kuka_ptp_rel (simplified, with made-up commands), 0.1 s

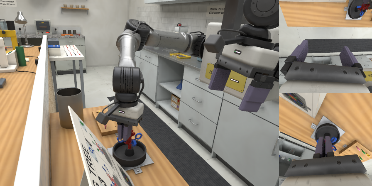R joints 100 -1 -113 73 -73 70 24, 553 87 967, 3 3 -100, 71 -71 0, 5. L joints 101 68 -73 129 -76 101 54, 388 296 1159, 16 -7 -99, -16 -99 4, 94. Torso joints 318. Camera 728 566 1306, -39 -85 -37, -92 40 4

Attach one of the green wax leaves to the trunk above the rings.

R: PTP_REL {A1 0.13, A2 0.11, A3 -0.07, A4 0.40, A5 -0.04, A6 -0.11, A7 0.70}
R: GRIP(24.2)
